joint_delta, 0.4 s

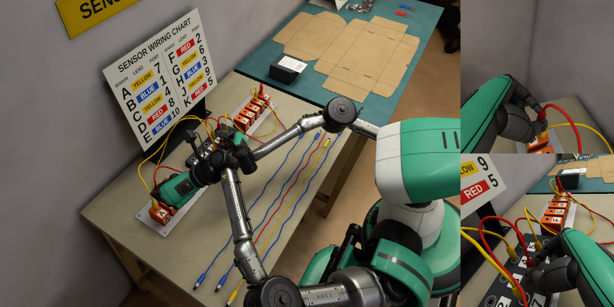R joints 119 -1 -108 67 -125 100 -12, 691 -9 913, 72 0 -70, 4 -100 5, 0, tips 21 40 123, 16 60 125, 6 45 62, -10 43 56, -22 42 50. L joints 132 51 -100 95 51 -93 140, 682 322 1049, 70 -4 -71, -6 -100 0, 2, tips 15 -35 124, 16 -59 125, 7 -45 63, -10 -43 55, -22 -42 50. Torso joints 131. Base. Camera 262 622 1805, 33 -53 -78, -84 -55 2

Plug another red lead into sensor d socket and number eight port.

R505498505489510499484501t498526487i505472486m500500500r500500500l500500500 L501499501499501500499498t502490497i501510497m500500500r500500500l500500500 B500500500
